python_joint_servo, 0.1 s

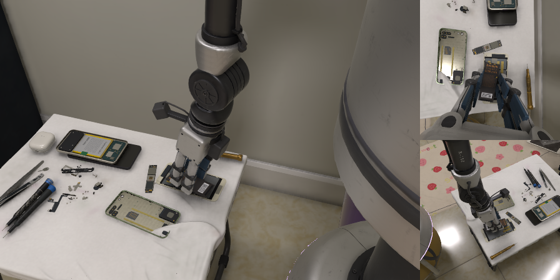R joints -70 112 66 -4 -13 0, 173 407 362, 7 25 -97, 96 -27 0, 36. Torso joints 17. Camera -364 193 983, 70 22 -68, 30 -95 0
arm.servo_j([-1.222, 1.950, 1.152, -0.077, -0.223, 0.003])
arm.gripper.move(0.036)
torso.move(0.017)

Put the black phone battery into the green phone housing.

arm.servo_j([-1.234, 1.937, 1.167, -0.076, -0.222, 0.015])
arm.gripper.move(0.026)
